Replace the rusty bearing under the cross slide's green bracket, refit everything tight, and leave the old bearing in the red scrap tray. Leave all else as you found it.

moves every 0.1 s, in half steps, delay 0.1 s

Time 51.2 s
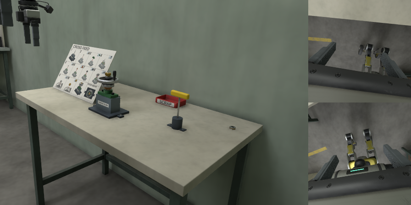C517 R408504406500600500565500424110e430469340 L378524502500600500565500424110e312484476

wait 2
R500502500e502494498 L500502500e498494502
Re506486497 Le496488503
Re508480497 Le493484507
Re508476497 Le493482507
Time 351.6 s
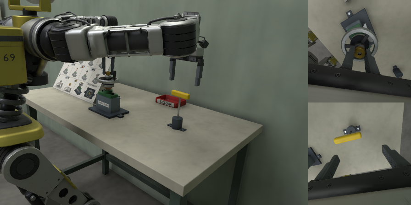C517 R531547472500600500575500433104e515504403 L452553519499600500600501493025e394501561

L502502500500610500500
L502502500500608500500
L502502500500608500500
L502502500500608500500e502508500
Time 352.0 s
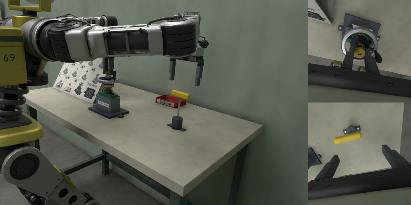C517 R531546472500600500575500433104e515504403 L452553519500600500563500423025e395504562

L502502500500610500500
L502502500500610500500
L502502500500608500500
L502502500500608500500e500502500
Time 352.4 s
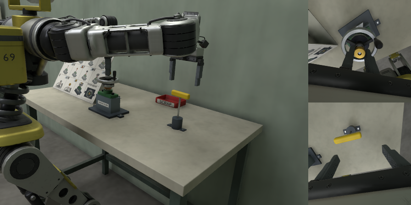C517 R531546472500600500575500434104e515504403 L452553519500600500487500401025e395506562

L502502500500608500500
L502502500500608500500
L502502500500610500500
L502502500500610500500
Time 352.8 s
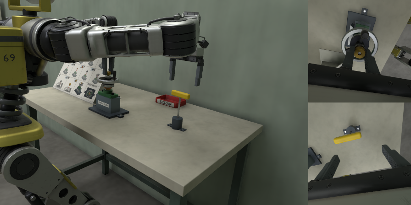C517 R531546472500600500575500433104e515504403 L452553519500600500419500441025e395508562

L502502500500608500500e500502500
L502502500500608500500
L502502500500610498500
L502502500500610498500
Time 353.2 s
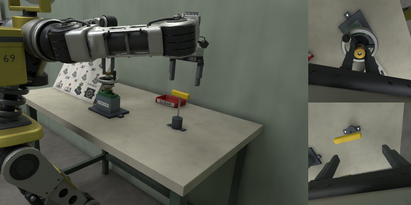C517 R531546472500600500575500433104e515505403 L452553519500600500402500518025e395509562

L502502500502608500500
L502502500500608500500e500500500
L502502500500608500500
L502502500500608500500
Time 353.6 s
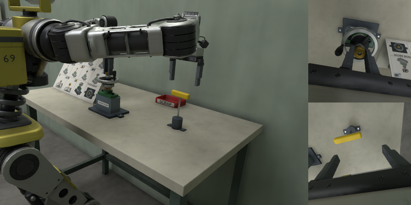C517 R531547472500600500575500434104e515505403 L452553519500600500446500584025e395510562

L502502500500610500500
L502502500500610498500
L502502500500602500500e498502502
L502502500500564500500
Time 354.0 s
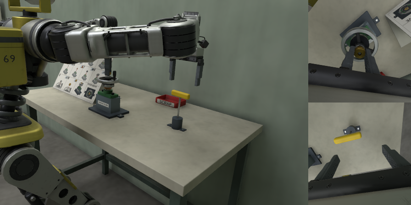C517 R531546472500600500575500433104e515505403 L452553519500600500524500597025e396511562

hold
hold
hold
L500500500
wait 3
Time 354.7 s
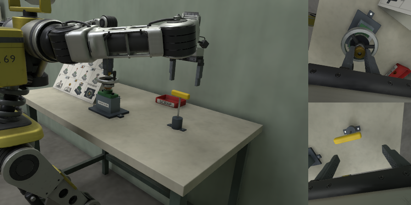C517 R531547472500600500575500433104e515505403 L452553519500600500541501591025e396511562

L500500500500500500510
L500500500500500500508
hold
hold
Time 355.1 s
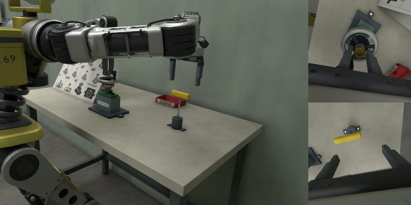C517 R531547472500600500575500434104e515505403 L452553519500600500541501591033e396511562

L502500500500484500500
L502502500500442500500
L500502500500406500500
L500502500500394500500
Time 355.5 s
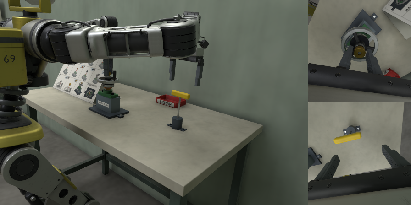C517 R531547472500600500575500433104e515505403 L452553519500600499503501600033e396511562

L500500500500392500500e496488501
L500500500500392500500
L500500500500392500500
L500500500500392500500
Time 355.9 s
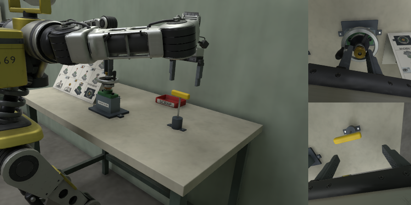C517 R531547472500600500575500433104e515505403 L452553519500600500429500571033e395509562

L500500500500392500500
L500500500500392500500
L500500500500392500500e498486500
L500500500500392500500
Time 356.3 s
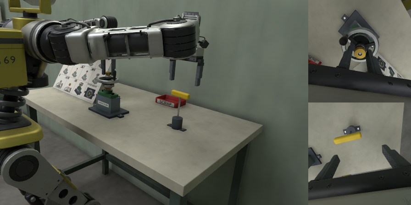C517 R531547472500600500575500433104e515505403 L452553519500600500400500497033e395508562

L500500500500392500500
L500500500500392500500
L500500500500392500500
L500500500498392500500
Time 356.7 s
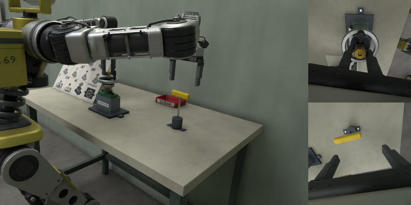C517 R531547472500600500575500434104e515505403 L452553519500600501434500425033e395506562

L500500500498392500500e498488500
L500500500500392500500
L500500500500394500500
L498500500500394500500
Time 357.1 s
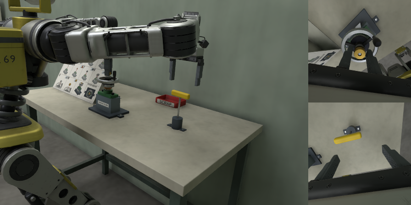C517 R531547472500600500575500433104e515505403 L452553519500600500509500400033e395504562

L500500500500392500500e498488500
L500500500500392500500
L500500500500392500500
L500500500500392500500e496486499
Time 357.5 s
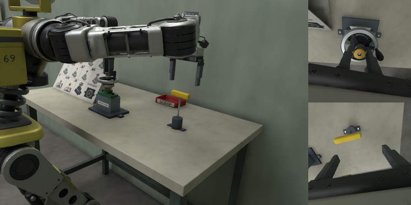C517 R531547472500600500575500433104e515505403 L452553519499600500579501438033e394502561

L500500500500392500500
L500500500500392498500
L500500500500392498500
L500500500500392500500e496482498
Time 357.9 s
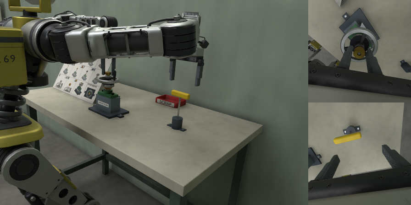C517 R531547472500600500575500433104e515505403 L452553519500600500599500515033e394499561

L500500500498408500500
L500500500500450500500
L500500500500486500500
hold
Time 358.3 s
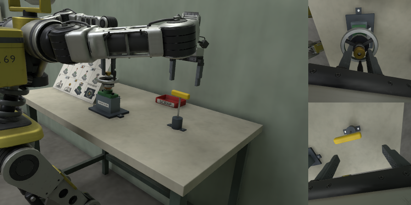C517 R531547472500600500575500433104e515505403 L452553519500600500583500555033e394497561

hold
L500500500500500500467
hold
hold
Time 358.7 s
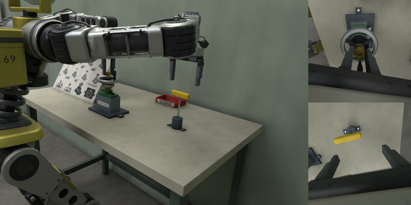C517 R531546472500600500575500433104e515505403 L452553519500600500583500555025e393497561

hold
L500500500500518500500
L500500500500560500500
L500500500500594500500
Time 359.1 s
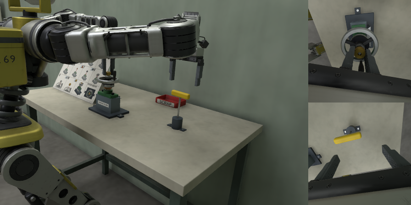C517 R531547472500600500575500434104e515505403 L452553519500600500593500537024e394498561

L500500500500606500500e502512502
L500500502500606500500
L502500502500608500500
L502500502500608500500
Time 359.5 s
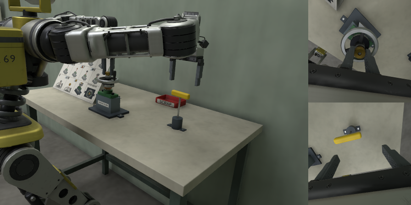C517 R531546472500600500575500433104e515505403 L452553519500600500591500459024e394501561

L502500500500608500500e502506500
L502500500502608500500
L502500500500608500500
L502500500500608500500
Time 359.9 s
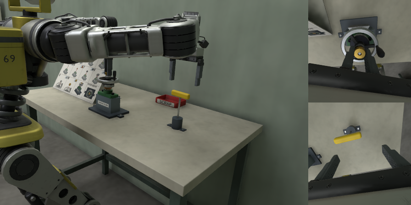C517 R531547472500600500575500434104e515505403 L452553519500600500532500405024e394504562

L502500500502608500500
L502500500500608500500e500502500
L502500500500608500500
L502500500502608500500
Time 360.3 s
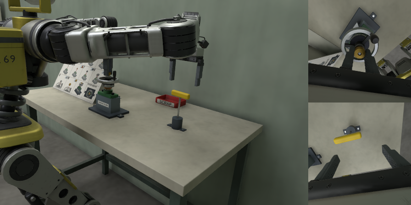C517 R531547472500600500575500433104e515505403 L452553519500600500453500412024e395505562

L502500500500608500500
L502500500500608500500
L502500500500608498500
L502500500500608498500e500502500
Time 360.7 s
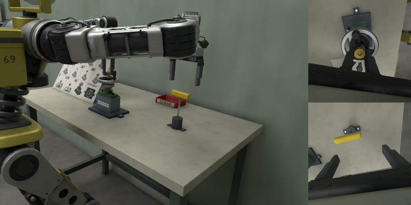C517 R531546472500600500575500433104e515505403 L452553519500600500404500474024e395508562

L502500500500608500500
L502500500500608500500
L502500500500608498500
L502500500500608500500
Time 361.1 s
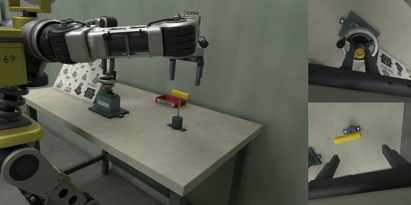C517 R531547472500600500575500434104e515505403 L452553519500600500415500552024e395510562

L502500500500608500500e500500500
L500500500500608498500
L500500500500608498500
L500500500500608500500
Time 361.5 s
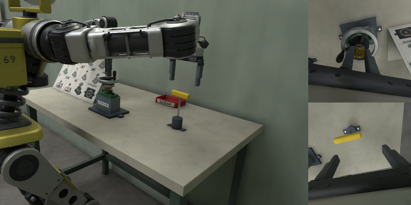C517 R531547472500600500575500433104e515505403 L452553519500600500480500598024e395511562

L500500500500608500500
L500500500500590500500
L500500500500548500500
L500500500500514500500
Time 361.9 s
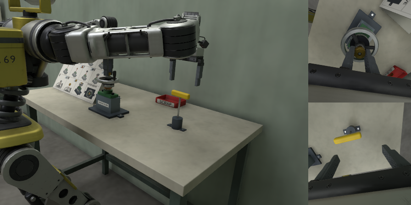C517 R531547472500600500575500433104e515505403 L452553519500600500540500592024e396512562

hold
hold
L500500500500500500510
L500500500500500500509
hold
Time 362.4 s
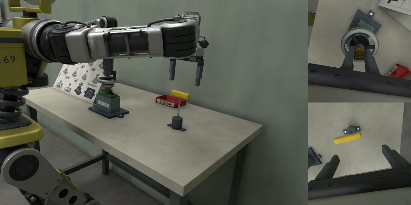C517 R531547472500600500575500434104e515505403 L452553519500600500541500591034e396512562

hold
L500500500500484500500e500494500
L500500500500442500500
L500500500500406500500
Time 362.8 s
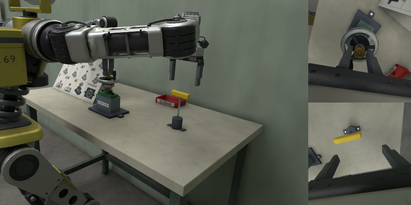C517 R531546472500600500575500434104e515504403 L452553519500600500530500595033e396511562

L500502500500394500500e498490500
L500500500500392500500
L500498500500392500500
L500498500500392500500
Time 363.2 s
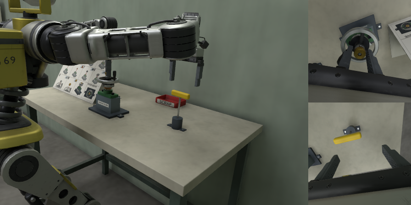C517 R531547472500600500575500433104e515506403 L452553519500600500453500588033e395510562

L500500500500392500500
L500500500500392500500
L500500500500394500500e498492502
L500500500500394500500
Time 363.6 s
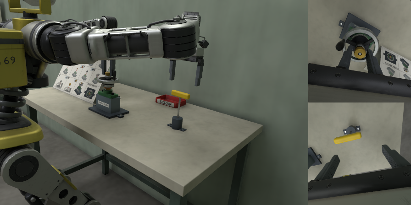C517 R531547472500600500575500434104e515505403 L452553519500600500404500527033e395509562

L500502500500392500500
L500502500498392500500e498492500
L500498500498392500500
L500498500500392500500
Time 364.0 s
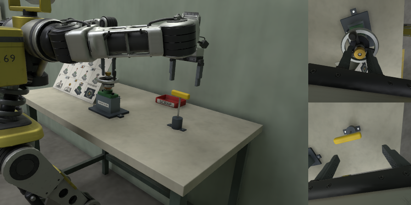C517 R531547472500600500575500433104e515505403 L452553519500600500414500448033e395507562

L500500500500392500500e498488500
L500500500500392500500
L500500500500392500500
L500500500500392500500
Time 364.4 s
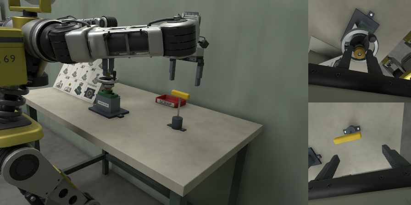C517 R531547472500600500575500433104e515505403 L452553519500600500479500402033e395505562

L500500500500392500500e498488500
L500500500500392500500
L500500500498392500500
L500500500498394500500e496488499
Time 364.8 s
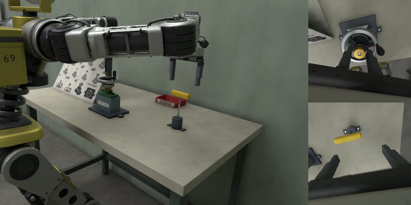C517 R531546472500600500575500434104e515505403 L452553519500600500557500418033e394503562

L500500500500394500500
L500500500500392500500
L500500500500392500500
L500500502500392500500e496482498
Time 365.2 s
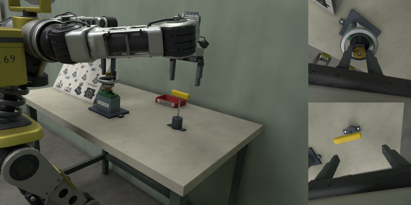C517 R531547472500600500575500433104e515505403 L452554519500600500599500485033e394500561

L500500500500392500500
L500500500500408500500
L500500500500450500500
hold
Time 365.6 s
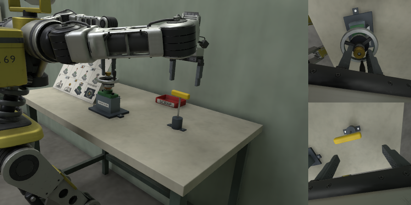C517 R531547472500600500575500433104e515505403 L452553519500600500585500553033e394498561

hold
L500500500500502500467
hold
hold
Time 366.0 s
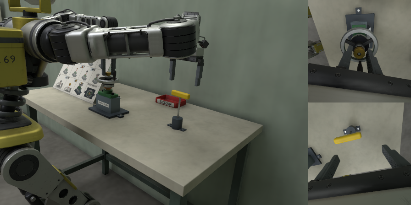C517 R531546472500600500575500433104e515505403 L452553519499600500584501555025e394498561

hold
L500500500500502498500
L500500500500536498500
L502498500500580500500
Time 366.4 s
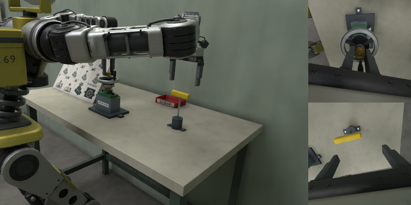C517 R531547472500600500575500434104e515505403 L452553519500600500589500545024e393498561

L502498500500602500500e504510501
L502498500500608500500
L502498500500608500500
L502498500500608500500
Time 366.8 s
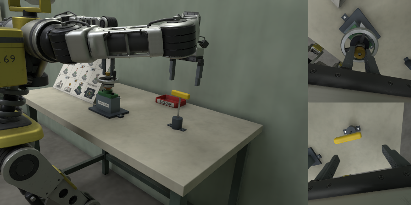C517 R531546472500600500575500434104e515505403 L452554519500600500595500468024e394501561

L502498500500608500500e502506500
L502498500500608500500
L502498500500608500500
L502498500500608500500
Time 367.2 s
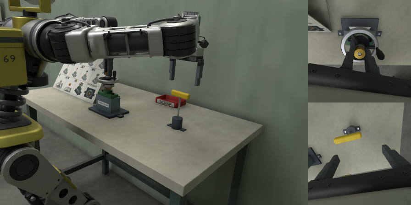C517 R531547472500600500575500433104e515505403 L452554519500600500541500409024e394504562

L502498500500608500500e502508500
L502498500500608500500
L502498500500608500500
L502498500500608500500e500502500
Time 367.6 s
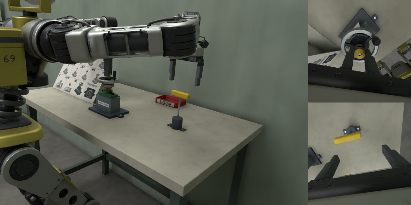C517 R531547472500600500575500433104e515505403 L452554519500600500462500407024e395506562

L502498500500608500500
L502498500500608500500
L502498500500608500500
L502498500500608500500
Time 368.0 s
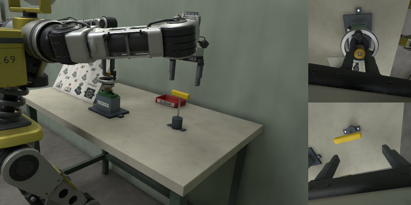C517 R531546472500600500575500433104e515505403 L452554519500600500407500464024e395508562

L502498500500608500500e502506500
L502498500500608500500
L502498500500608500500
L502498500500608500500
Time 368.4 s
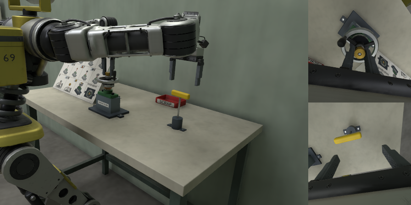C517 R531547472500600500575500434104e515505403 L452554519500600500410500543024e395510562

L502498500500608500500e500502500
L502498500500608500500
L502498500500608500500
L502498500500608498500
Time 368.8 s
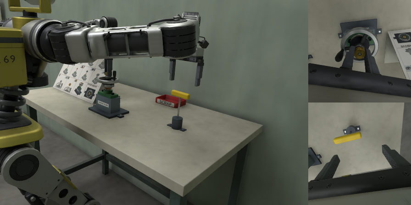C517 R531546472500600500575500433104e515505403 L452554519500600500470500595024e396511562

L502498500500608498500e500502500
L502498500500604500500
L502498500500570500500
L502498500500528498500
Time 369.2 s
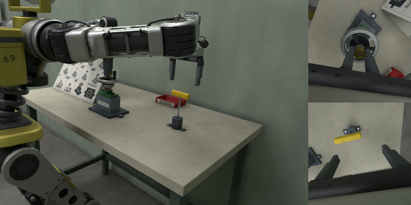C517 R531546472500600500575500434104e515505403 L452554519500600500538500592024e396512562

hold
hold
L502498500500500500510
L502498500500500500509
